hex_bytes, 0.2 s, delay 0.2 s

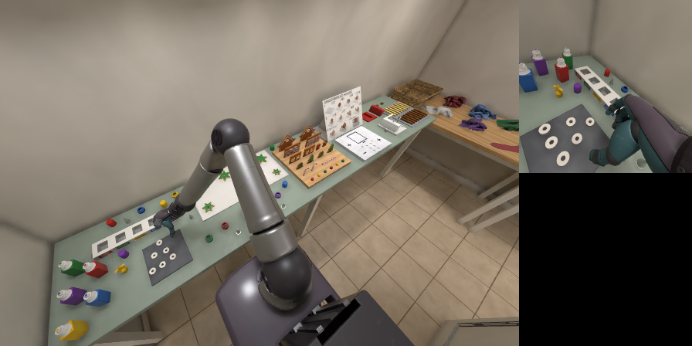R -417 773 329, -16 93 -34, -90 0 43, 48, tips 15 3 124, 15 90 126, 6 44 74, -10 40 66, -22 40 60. Base. Camera 890, 0 76 65, 100 0 0

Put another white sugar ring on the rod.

80786F91C8227E87C87F1800800800800800800800800800800800800800800800800800800
